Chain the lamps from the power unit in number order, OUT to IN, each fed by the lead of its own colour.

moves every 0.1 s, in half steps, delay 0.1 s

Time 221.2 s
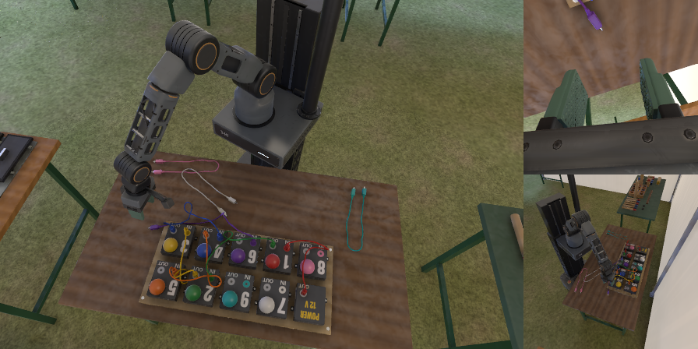C558 R412728355490599490484488402056e459626406

R455594493516452489500
R464586495512464490500
R474570497507482495500
R484544501502494498500
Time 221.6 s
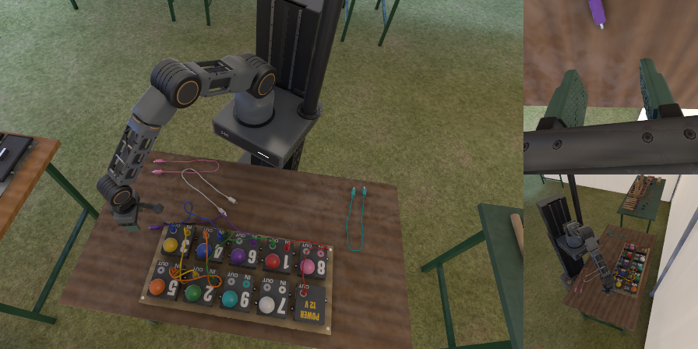C558 R403746354500600499513500401056e450645400

R494518501
hold
hold
R504502501500500500471
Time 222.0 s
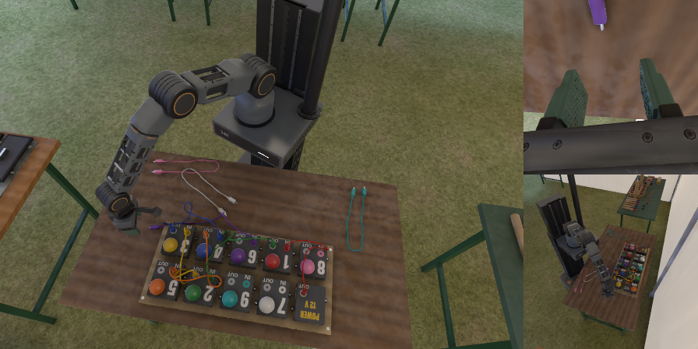C558 R402750354500600500515500401056e449647400

R521516506501502496500
R543530511502504492500
R553538513502504492500
R551538512500504492500
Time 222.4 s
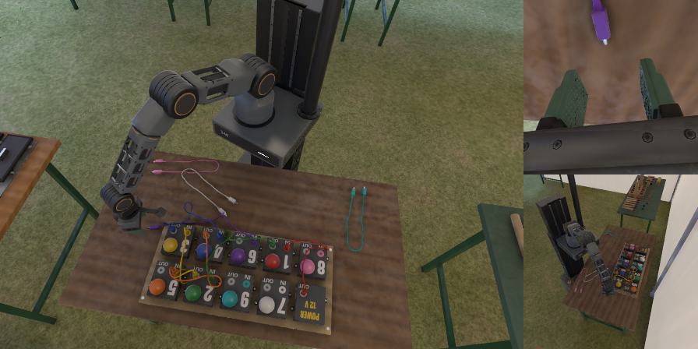C558 R407755355503600501513500401049e450647399

R529540508499504494500
R504542503
R494534499
R498522500
